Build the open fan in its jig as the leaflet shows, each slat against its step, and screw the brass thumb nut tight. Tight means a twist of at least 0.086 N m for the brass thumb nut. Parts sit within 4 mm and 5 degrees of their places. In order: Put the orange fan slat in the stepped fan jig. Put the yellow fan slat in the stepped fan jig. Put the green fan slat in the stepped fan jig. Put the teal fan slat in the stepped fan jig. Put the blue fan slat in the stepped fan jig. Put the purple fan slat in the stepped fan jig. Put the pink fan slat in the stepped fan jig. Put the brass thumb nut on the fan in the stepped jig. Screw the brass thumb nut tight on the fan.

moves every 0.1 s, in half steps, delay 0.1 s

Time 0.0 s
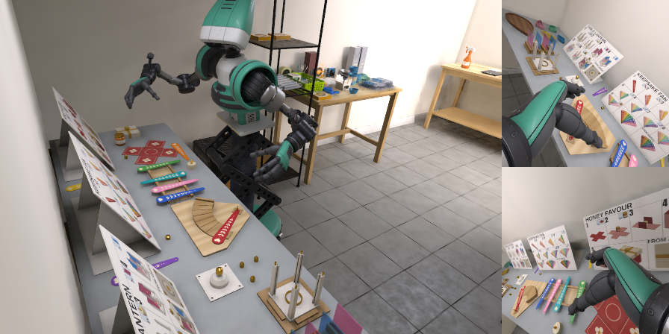C530 R391624603548548427415506448096t515488623i521606624m504606625r487607622l472604602e416638723 L510635491409541495490489599096t515512623i521394624m504394625r487393622l472396602e568641597

hold
Rm500498500
Ri498500500m500481499r500489501l500498501
Ri496500500m500456485r500458494l502476507
Ri495500500m502445462r502437467l506446496
Rm502459456r503450448l507439468
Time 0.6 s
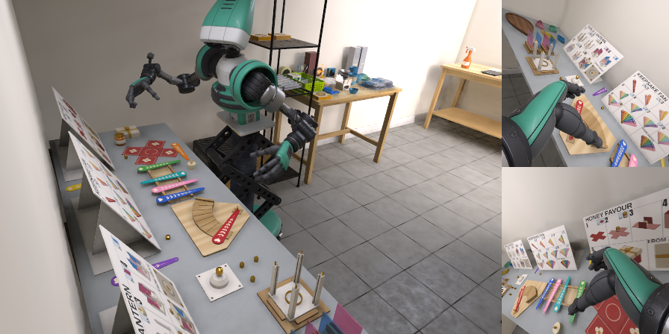C530 R391624603548548427415506448080t515488623i517606624m504561609r488562613l474577609e416638723 L510635491409541495490489599096t515512623i521394624m504394625r487393622l472396602e568641597

Ri498500500m502483469r502477457l505462455
Rl501490466
Rm500499494l500501484
Rm500500496r500500498
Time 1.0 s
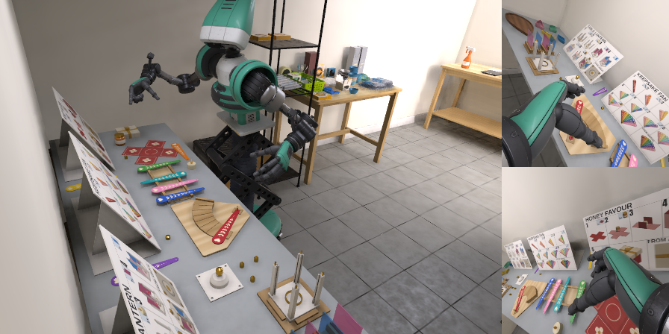C530 R391624603548548427415506448072t515488623i515605624m506544578r490539571l478539563e416638723 L510635491409541495490489599096t515512623i521394624m504394625r487393622l472396602e568641597

Rr500501496l501500496 Lm500502500
Li498500500m500519499r500511501l500502501
Rr500500498 Li496500500m500544485r500542494l502524507
Rr500500499 Li495500500m502555462r502563467l506554496
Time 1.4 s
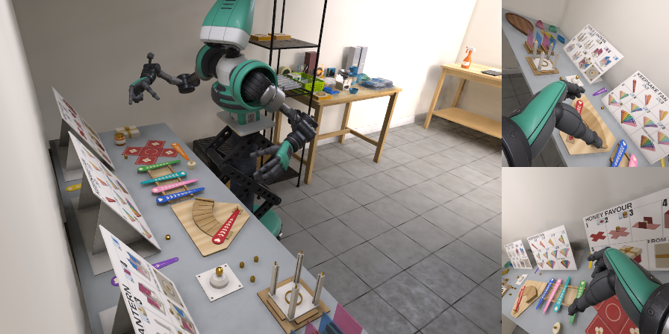C530 R391624603548548427415506448072t515488623i515605624m506544575r490540567l479539559e416638723 L510635491409541495490489599091t515512623i519395624m504416623r487410622l472402605e568641597

Lm502541456r503551448l507561468
Li498500500m502517469r502523457l505538455
Ll501510466
Lm500501494l500499484
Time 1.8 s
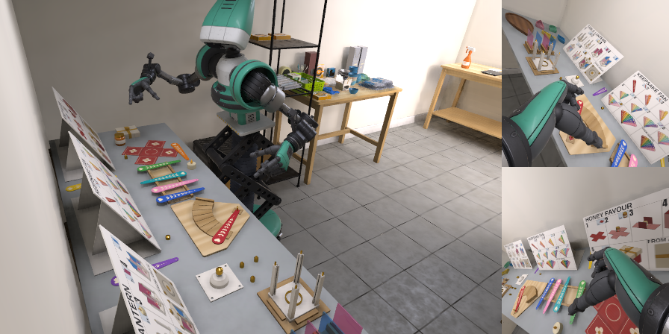C530 R391624603548548427415506448072t515488623i515605624m506544575r490540567l479539559e416638723 L510635491409541495490489599071t515512623i516395624m506456579r490461571l479462566e568641597

Lm500500496r500500498
R500498500499500498500 Lr500499496l501500496
R505492497496500493500
R510482493488502482500e501500502 Lr500500498
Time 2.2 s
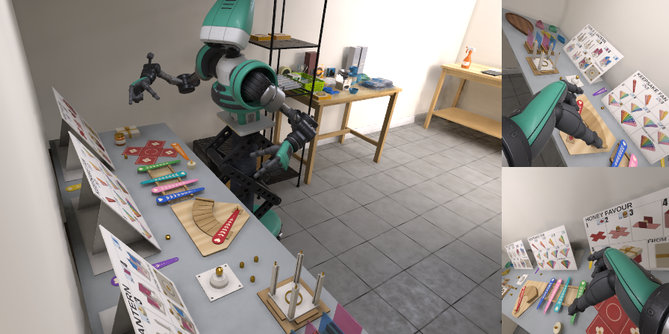C530 R392623603549546426415507448072t515488623i515605624m506544575r490540567l479539559e416638723 L510635491409541495490489599072t515512623i515395624m506456575r490460567l479461560e568641597

R513470489482502470500e501498504 Lr500500499
R516458488473502455500e503498505
R516444488466504443500e503500503
R513432491462504429500e505500505
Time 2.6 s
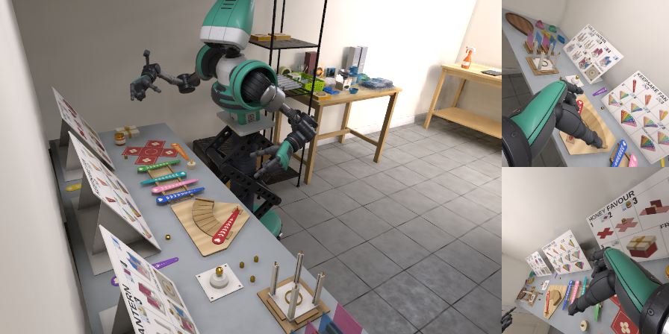C530 R395613600557515419419523447072t515488623i515606624m506544575r490540567l479539559e416638724 L510635491409541495490489599072t515512623i515395624m506456575r490460567l479461559e568641597

R503420497458504415500e505500505
R489414503455504402500e507500506
R470416512451502388500e507500506
R448422523448500377500e509502507
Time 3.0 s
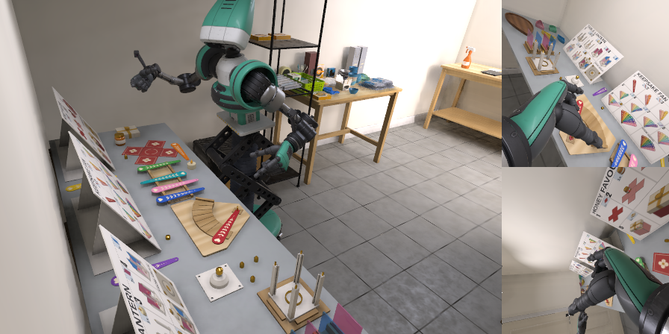C530 R393593601542451424445554436072t515488623i515605624m506544575r490540567l479539559e417637725 L510635491409541495490489599072t515512623i515395624m506456575r490460567l479461559e568641597

R426438533448500369500e509504507
R407460540446498362500e509502507
R393490546444498355500
R382520549441500350500
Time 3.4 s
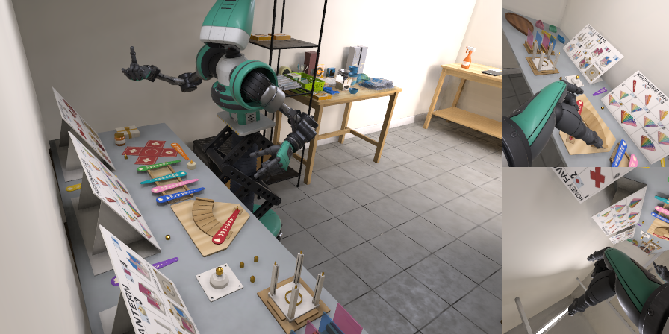C530 R371583610469418452504549413072t515488623i515606624m506544575r490540567l479539559e419637727 L510635491409541495490489599072t515512623i515395624m506456575r490460567l479461559e568641597

R380546557433504350500e509510498
R386568563427512354500e509514496
R402584566425518362500e509516492
R425598560429522369500e507518490
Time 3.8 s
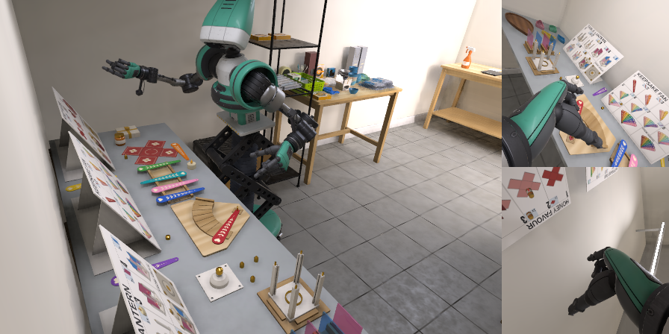C530 R345598624404477488517482403072t515488623i515606624m506544575r490540567l479539559e420639726 L510635491409541495490489599072t515512623i515395624m506456575r490460567l479461559e568641597

R452608553433526379500e508520488
R477614543439528387500e508518488
R498610535444530397500e505516489
R518600526452530407500e505514489
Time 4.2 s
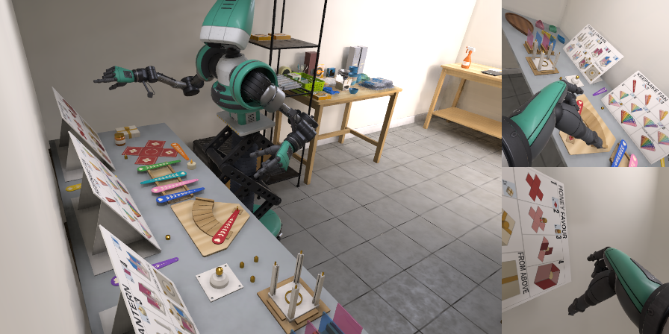C530 R339624635416555498466446423072t515488623i515606624m506544575r490540567l479539559e422643724 L510635491409541495490489599072t515512623i515395624m506456575r490460567l479461559e568641597

R530590519460528416500e503512490
R535574514469526427500e503508490
R535560510476524439500e500508492
R531544507482520453500e500506494
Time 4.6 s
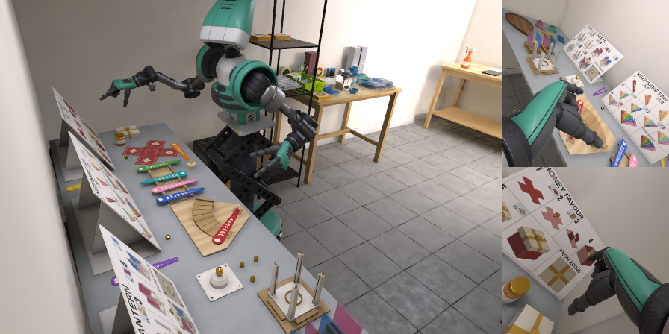C530 R347642638456589492426459447072t515488623i515606624m506544575r490540567l479539559e423645723 L510635491409541495490489599072t515512623i515395624m506456575r490460567l479461559e568641597

R527532506489514466500e499504496
R517518505494508477500e499502498
R508508502497504489500e499500498
hold
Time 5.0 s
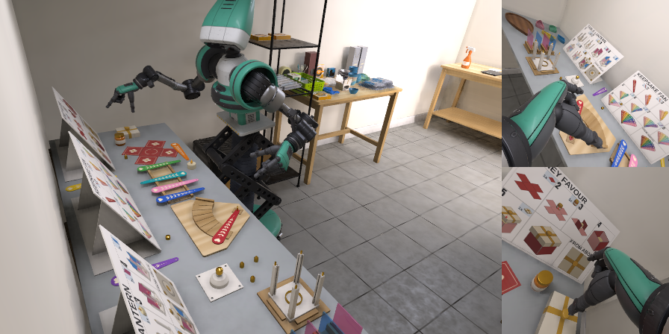C530 R352648638472595489416470455072t515488623i515606624m506544575r490540567l479539559e423646722 L510635491409541495490489599072t515512623i515395624m506456575r490460567l479461559e568641597

hold
hold
L484504506494502498500t500495501i500505501
L465512515485508494500t500489501i500510501
L434522529471516484500t500489501i500512501
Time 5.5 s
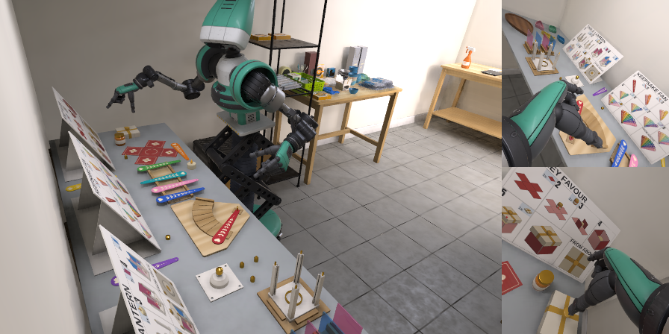C530 R352648638472595489416470455072t515488623i515606624m506544575r490540567l479539559e423646722 L508635492409542495491492599067t515509624i515398625m506456575r490460567l479461559e566643598

L407530540459522476500t500489499i500513495
L391534546450528471500t500490494i500513488
L387536547446534470500t500488487i501513483
L389536547446540472500t501489484i501510488e495506495
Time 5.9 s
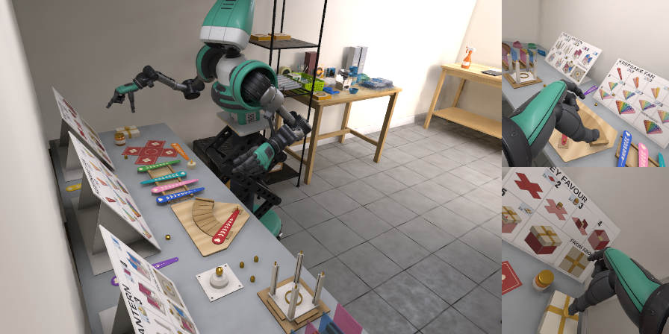C530 R352648638472595489416470455072t515488623i515606624m506544575r490540567l479539559e423646722 L488642501417556495510524597042t515494621i516417617m506456575r490460567l479461559e560648602

L391536546447544474500t501490488i501510494e535476466
L396536545446546476500t500494494i500503499e542472441
L398534544448548479500i500504500e515500434
L399528542450550479500t500495499e495518424
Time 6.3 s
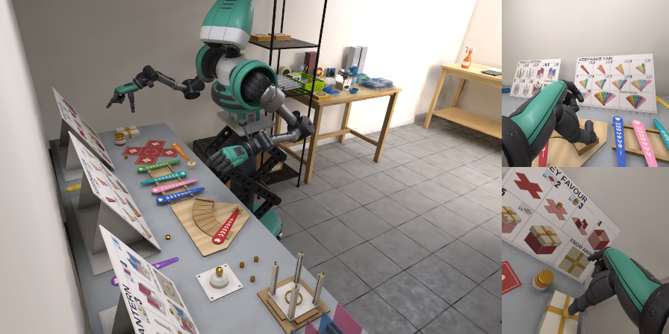C530 R352648638472595489416470455072t515488623i515606624m506544575r490540567l479539559e423646722 L466651511427568495545553572025t516482607i517427608m506456575r490460567l479461559e565646592

L397524541452554480500t500496499i500504499m500500499r500500499
L401520542454556479500t500499500i500501500
L402516543456556479500i500502499
L403514541458556480500t501495499i501506498m500500498r500499498l500500499
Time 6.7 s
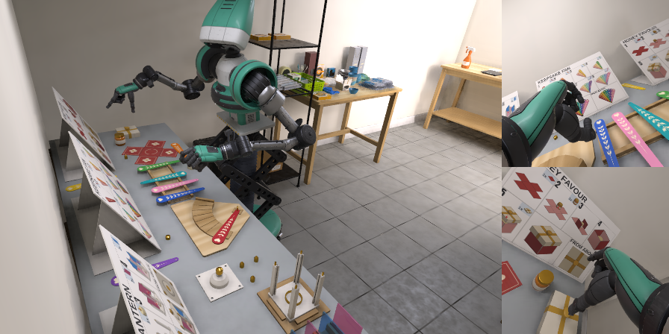C530 R352648638472595489416470455072t515488623i515606624m506544575r490540567l479539559e423646722 L447655519435576496571563533020t516479606i517430607m506456574r490460566l479461559e563648576

L401512540458558480500t501499500i500499500m500500501r500499500l500500501
L402510538460560480500t501499500m500500501r500500501l500500501
L405506540462560481500
L412504537466558482500e400464384
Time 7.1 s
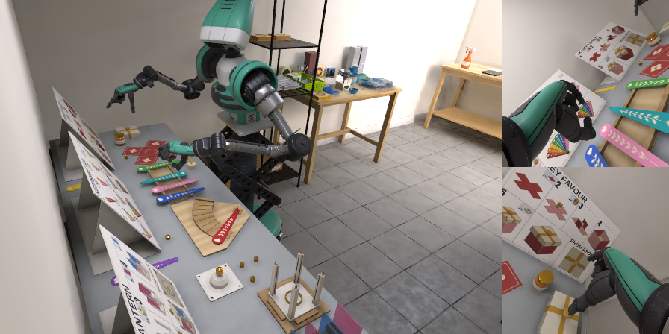C530 R352648638472595489416470455072t515488623i515606624m506544575r490540567l479539559e423646722 L424659530446584497581552474019t517477606i517430607m506456574r490460566l479461560e547644540

L418504531470554483500e387482416
L420504533473554484500e372500447
L420504541474558482500e360508466
L421502552474562482500
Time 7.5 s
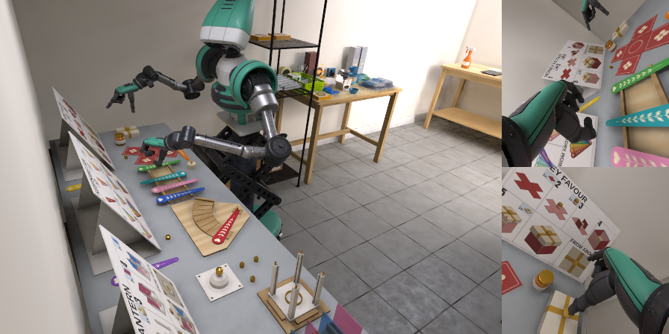C530 R352648638472595489416470455072t515488623i515606624m506544575r490540567l479539559e423646722 L409661536454589497570534437020t517477606i517429607m506456574r490460566l479461560e528642528

L425508566476564481500
L440510580476566481500
L463514593478568483500
L490518599480568484500
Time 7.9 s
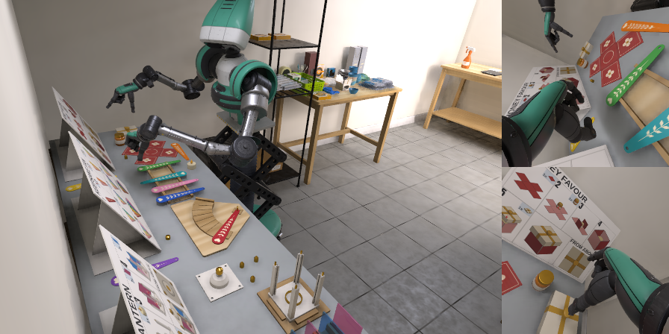C530 R352648638472595489416470455072t515488623i515606624m506544575r490540567l479539559e423646722 L393663553467594498530509405020t517477606i517429607m506456574r490460566l479461560e491641528

L516520602482568482500
L537520602485568481500
L552522600487570482500
L566524598489570480500
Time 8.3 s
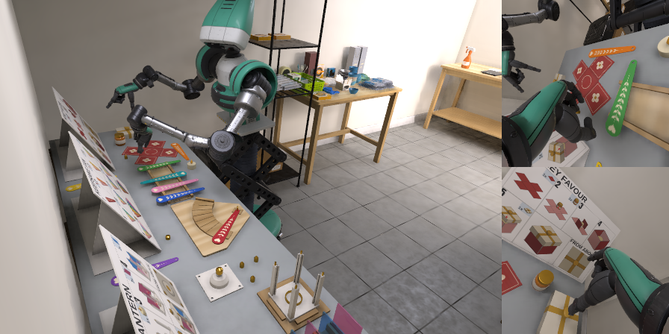C530 R352648638472595489416470455072t515488623i515606624m506544575r490540567l479539559e423646722 L399668574479598500479495402020t517477606i517429607m506456574r490460566l479461560e477639535

L576524597491570481500e462492523
L581524594495570480500e462476510
L584528593497566480500e460470509
L577534587499556483500e462478516
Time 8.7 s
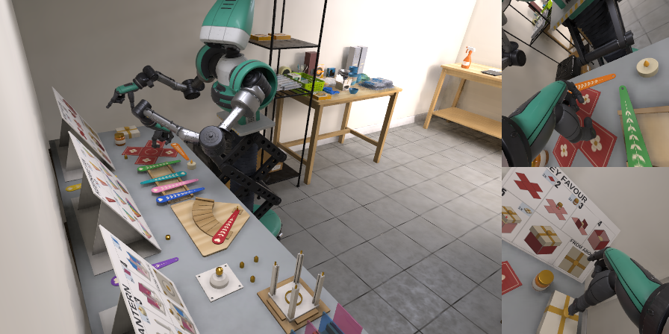C530 R352648638472595489416470455072t515488623i515606624m506544575r490540567l479539559e423645722 L413673592490600500437494422020t517477606i517429607m506456574r490460566l479461560e471637538

L566536575500542485500e469488520
L551534554501528490500e481502522
L529524529502512494500
L511514512
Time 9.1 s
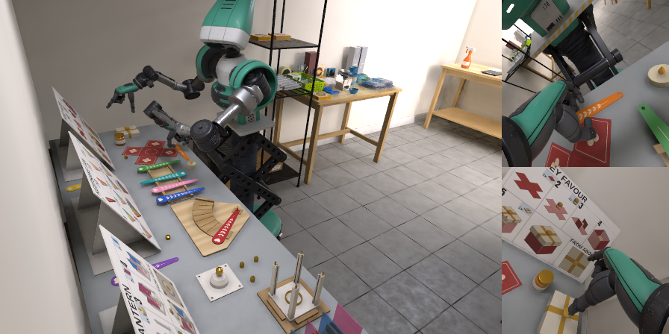C530 R352648638472595489416470455072t515488623i515606624m506544575r490540567l479539559e423645722 L428681608501600500414501448020t517477606i517429607m506456574r490460566l479461560e464635542

hold
L500502500
hold
hold
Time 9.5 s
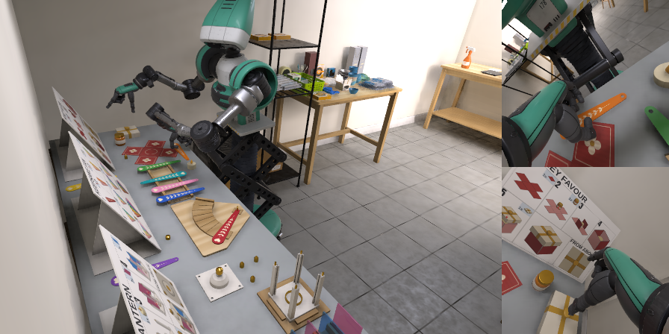C530 R352648638472595489416470455072t515488623i515606624m506544575r490540567l479539559e423645722 L429682609502600501414502448020t517477606i517429607m506456574r490460566l479461560e465636542

L501506496500502500500
L500514492
L500516492
L499514496502500501500
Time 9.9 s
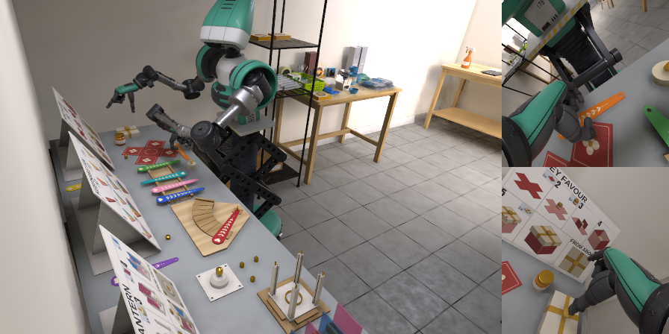C530 R352648638472595489416470455072t515488623i515606624m506544575r490540567l479539559e423645722 L429684608502600501414502449020t517477606i517429607m506456574r490460566l479461560e465636542

L501512498
L500510500
hold
hold
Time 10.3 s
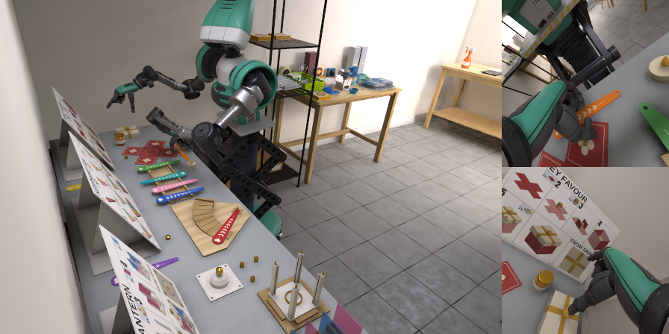C530 R352648638472595489416470455072t515488623i515606624m506544575r490540567l479539559e423645722 L429687607502600502414502449020t517477606i517429607m506456574r490460566l479461560e466637542

hold
L502500501
L500504500
L500508500
L500510500
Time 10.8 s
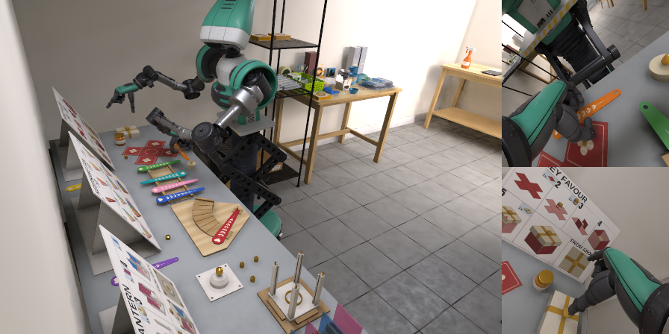C530 R352648638472595489416470455072t515488623i515606624m506544575r490540567l479539559e423645722 L429688607502600502414502449020t517477606i517429607m506456574r490460566l479461560e466637543

L502510501
L500508500
L500498500
Lt499500501
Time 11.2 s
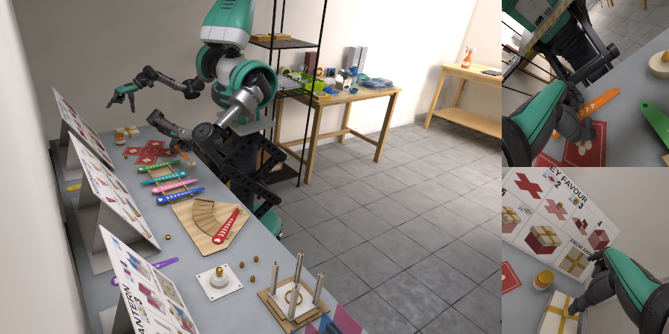C530 R352648638472595489416470455072t515488623i515606624m506544575r490540567l479539559e423645722 L429689607501600502414502449019t517477606i517429607m506456574r490460566l479461560e466638543

hold
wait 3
L502502501498500499500t501497500i500503500
L501502502t501495500i500505500
L501502502
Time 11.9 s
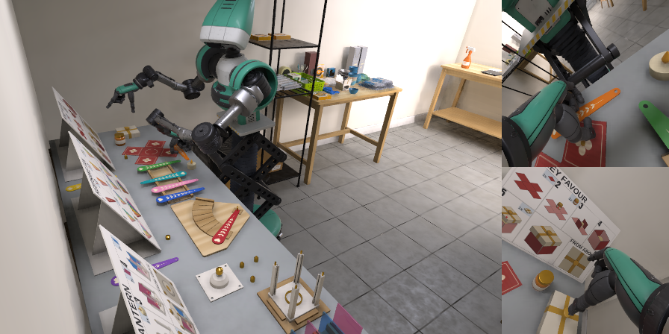C530 R352648638472595489416470455072t515488623i515606624m506544575r490540567l479539559e423645722 L429689608502600501414502449016t517475606i517431608m506456574r490460566l479461560e466638543

Li501505500
Lt500498500i500505500
Lt500498500i500505500
Lt500500499i500502499r500500499l500500499
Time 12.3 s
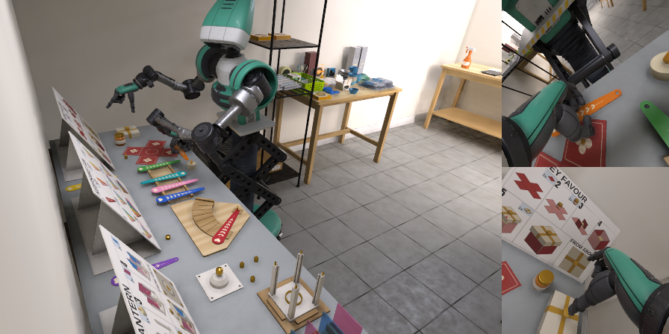C530 R352648638472595489416470455072t515488623i515606624m506544575r490540567l479539559e423645722 L429689608502600501414502449012t517473606i517435609m506456574r490460566l479461560e466638543

Lt500496498i501505497m500500497r500500497l500500498
Lt501492497i502509495l501500497
Lm500500497r500500497
Lt501490497i502512495m500500497r500500497l501499497
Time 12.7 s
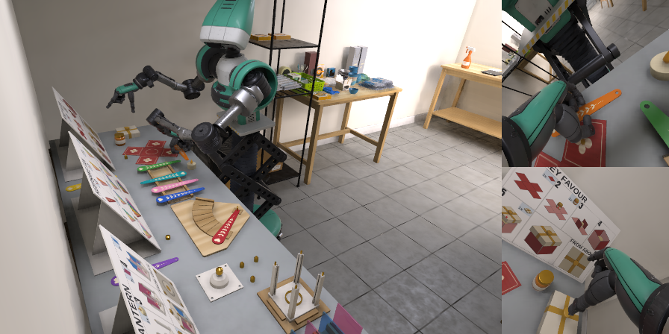C530 R352648638472595489416470455072t515488623i515606624m506544575r490540567l479539559e423645722 L429689608502600501414502449012t517473606i518435608m506456571r490460563l479461557e466638543

L502500501m500500497r500500497
L501496498m500500497r500500497l500500498
L501488498t501490496m500500497r500500497l500500498
L501476496
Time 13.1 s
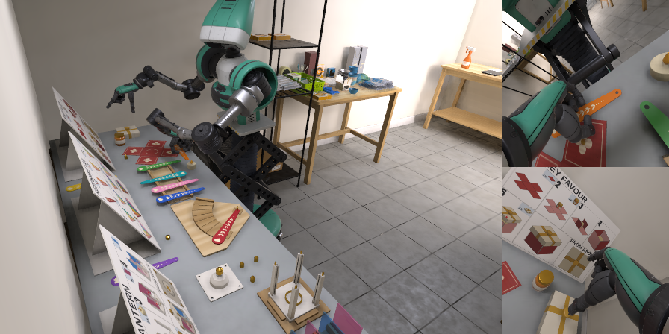C530 R352648638472595489416470455072t515488623i515606624m506544575r490540567l479539559e423645722 L429688608502600501414502449012t518473607i518436608m506456567r490460560l479460554e466637543

L501458490499494502500m500500497r500499497l500499498
L500442477501488502500
L506428452502476509500t500489495m500500497l500499498
L511422426502466513500
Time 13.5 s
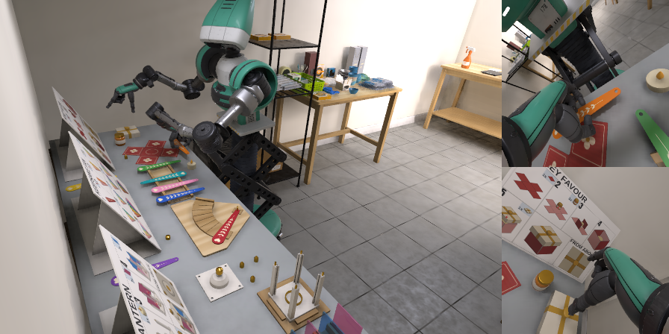C530 R352648639472595489416470455072t515488623i515606624m506544575r490540567l479539559e423645722 L429676602498600501419499441012t518473607i518436608m506456564r490459557l478459552e470634536

L523434405502458515500m500499498r500499499l500499499
L535454393502454515500
L542470389501450511500e633458428
L545480388500448506500r499498499e637448443
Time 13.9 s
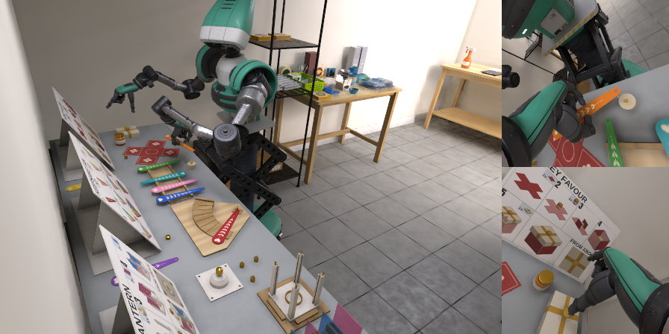C530 R352648638472595489416470455072t515488623i515606624m506544575r490540567l479539559e423645722 L435665581487599500444493418012t518473607i518436608m506455562r490458556l478458551e493626519

L547486387499446502500
L549490385500446500500
L551494386502444501500
L551496388502442501500
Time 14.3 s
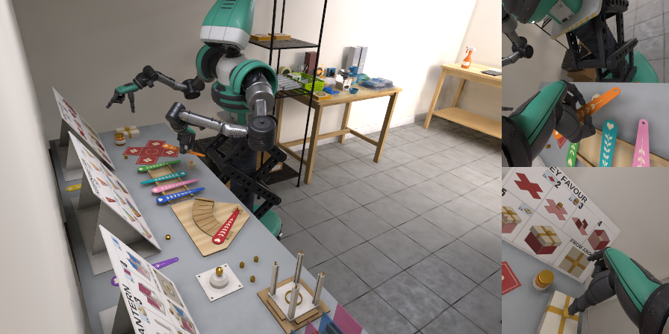C530 R352648638472595489416470455072t515488623i515606624m506544575r490540567l479539559e423645722 L445663556487599495481493402012t518473607i518436608m506455562r490457556l478458551e523612513

L551498386500442500500
L551500386500442500500
L553500386500442500500
L555502389499442502500e564426537
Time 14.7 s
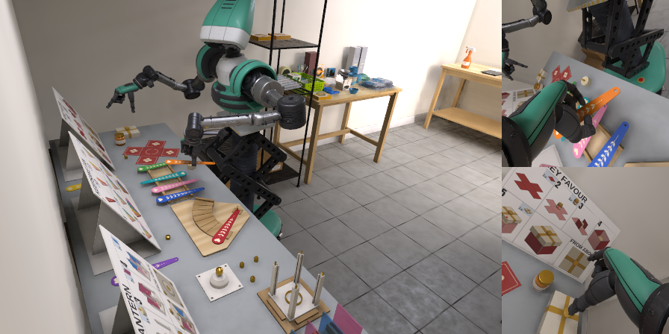C530 R352648638472595489416470455072t515488623i515606624m506544575r490540567l479539559e423645722 L456663532490599491524494403012t518473607i518436608m506455562r490457556l478458551e543592518

L557504389499444504500e552440538
L557504389496444505500
L558508392499446504500
L558510392501450502500
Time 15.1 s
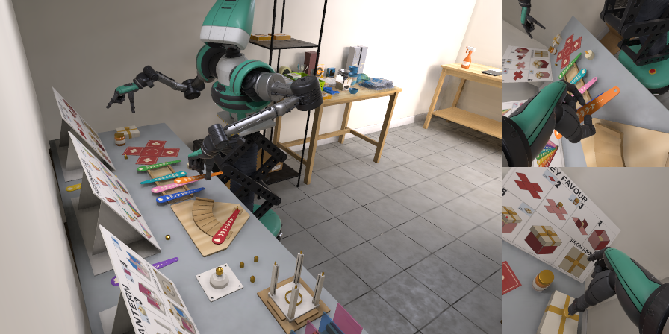C530 R352648638472595489416470455072t515488623i515606624m506544575r490540567l479539559e423645722 L468664509492599487561495421012t518473607i518436608m506455562r490457556l478458551e553581525

L562516393508454500500
L565520396513456498500
L565530404515460498500
L561538418513466499500
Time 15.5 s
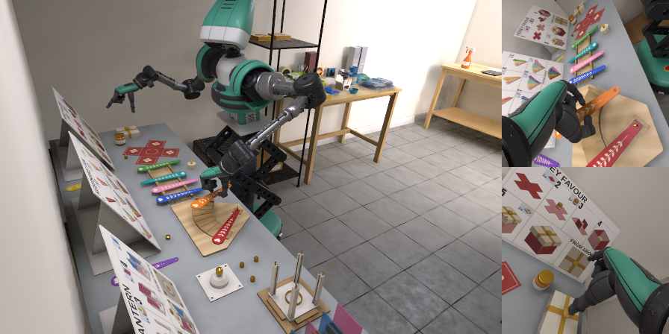C530 R352648638472595489416470455072t515488623i515606624m506544575r490540567l479539559e423645722 L481669487496600494584500445012t518473607i518436608m506455562r490457556l478458551e554582525

L545542444508478500500t499489495
L526540468502490499500
L510530486
L503518497
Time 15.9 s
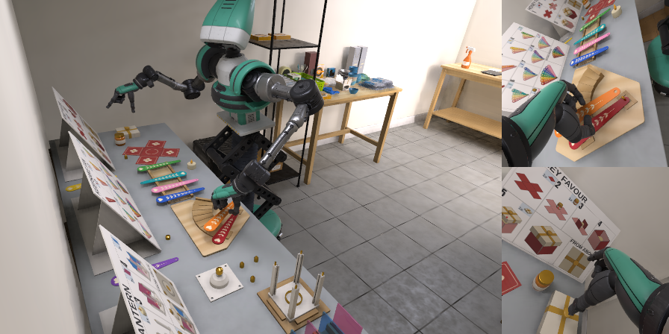C530 R352648638472595489416470455072t515488623i515606624m506544575r490540567l479539559e423645722 L488677478496600497589502454012t517473607i518435608m506455562r490457556l478458551e551587523

hold
hold
hold
hold
L503504503498498499500
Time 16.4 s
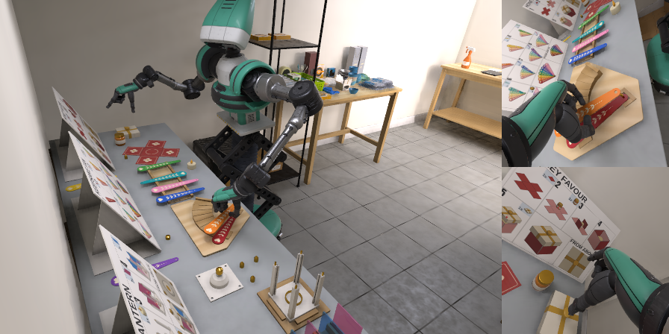C530 R352648638472595489416470455072t515488623i515606624m506544575r490540567l479539559e423645722 L488678478497600497589502454012t517473607i518435609m506455562r490457556l478458551e551587523

L507508504494498498500
L505512504494498498500
L502510501496498499500
L500506500
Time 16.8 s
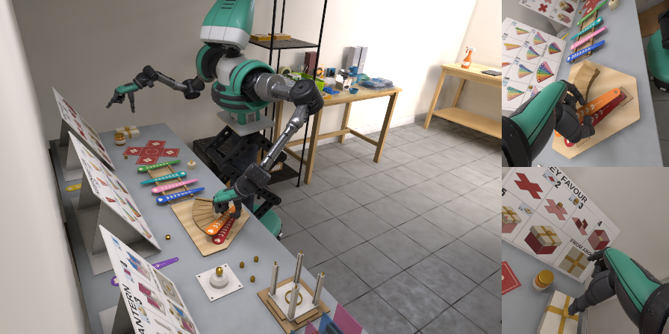C530 R352648638472595489416470455072t515488623i515606624m506544575r490540567l479539559e423645722 L489680478498600494590499455012t517473607i518435609m506455562r490457556l478458551e552586523

L500502500498500499500
hold
hold
hold
L500500500
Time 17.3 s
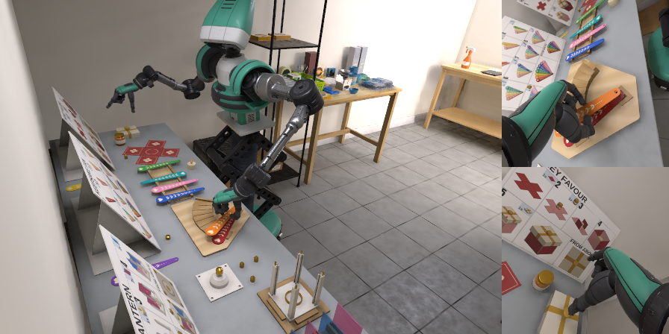C530 R352648638472595489416470455072t515488623i515606624m506544575r490540567l479539559e423645722 L489680478498600493590499456012t517473607i518435609m506455562r490457556l478458551e552586523

L500502500
L498504499
L498506499
hold
L498504499
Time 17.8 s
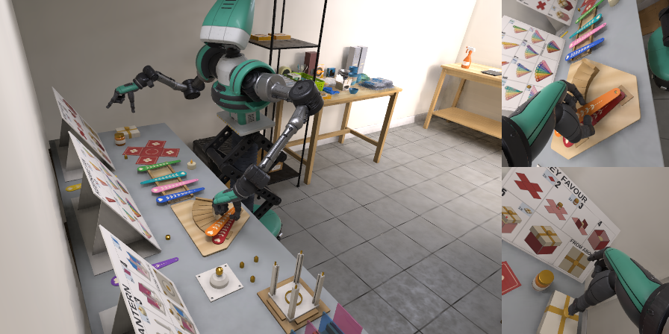C530 R352648638472595489416470455072t515488623i515606624m506544575r490540567l479539559e423645722 L488681478498600493590499456012t517473607i518435609m506455562r490457556l478458551e551587523

hold
L499502502
L501500504
L503500503
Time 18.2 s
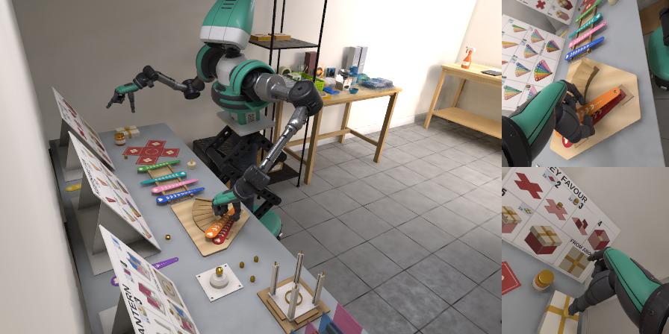C530 R352648638472595489416470455072t515488623i515606624m506544575r490540567l479539559e423645722 L488682478498600493590499456012t517473607i518435609m506455562r490457556l478458551e551587523

L504500499
hold
L501504498
L498508499
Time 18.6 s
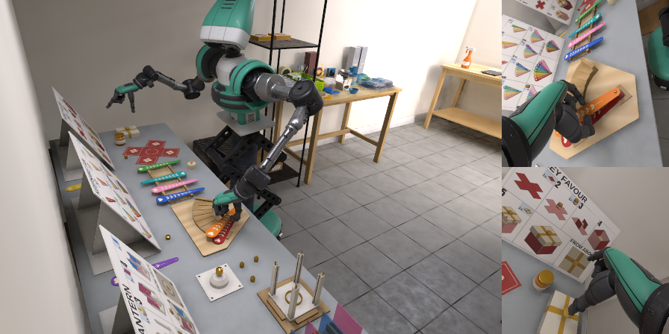C530 R352648638472595489416470455072t515488623i515606624m506544575r490540567l479539559e423645722 L489682478498600493590499456012t517473607i518435609m506455562r490457556l478458551e551587523

L498510501
L499512502
L500510500
L500510500
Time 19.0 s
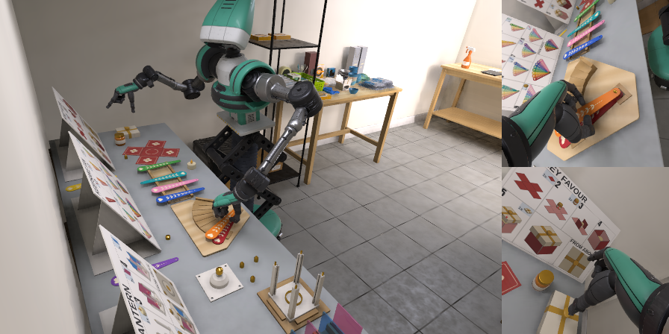C530 R352648638472595489416470455072t515488623i515606624m506544575r490540567l479539559e423645722 L488685478498600493590499456012t517473607i518435609m506455562r490457556l478458551e550588522

L500510500
L500510500
L500510500
L500500500
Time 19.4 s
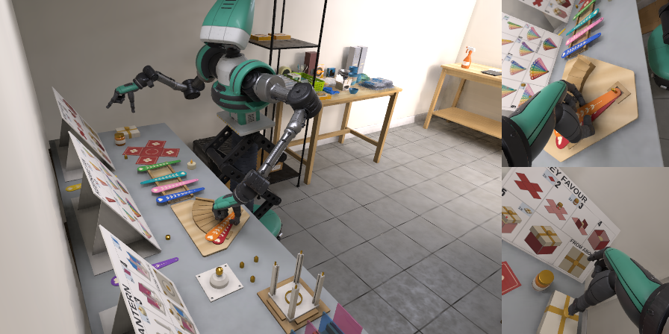C530 R352648638472595489416470455072t515488623i515606624m506544575r490540567l479539559e423645722 L488686478498600493590499456012t517473607i518435608m506455562r490457556l478458551e550589522

hold
hold
hold
hold
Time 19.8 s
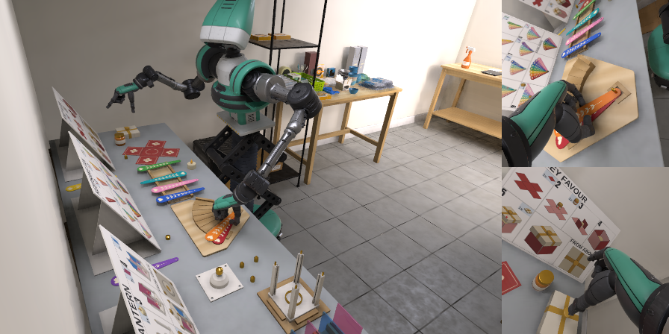C530 R352648638472595489416470455072t515488623i515606624m506544575r490540567l479539559e423645722 L488686478498600493590499456012t517473607i518435608m506455562r490457556l478458551e550589522

hold
L499500502500502500500
L498500501500504500500
L498500501500504500500
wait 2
